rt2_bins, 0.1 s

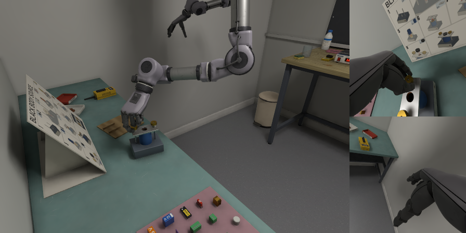R 402 -424 293, 0 0 -100, 100 0 0, 96, tips 15 -12 123, 26 105 124, 5 106 125, -16 106 122, -40 102 103. L 348 478 122, 0 0 -100, -36 -93 0, 19, tips 15 -28 125, 22 -62 126, 5 -63 125, -11 -40 66, -27 -37 59. Base. Camera 14 1092 564, 23 -83 -51, -97 -26 -2

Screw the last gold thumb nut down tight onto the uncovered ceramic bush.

0 128 128 128 128 128 128 0 128 128 128 128 128 128 128 128 128 128 128 128 128 128 128 128 128 128 128 128 128 243 128 124 127 128 130 128 128 128 128 128 128 128 128 128 128 128 128 128
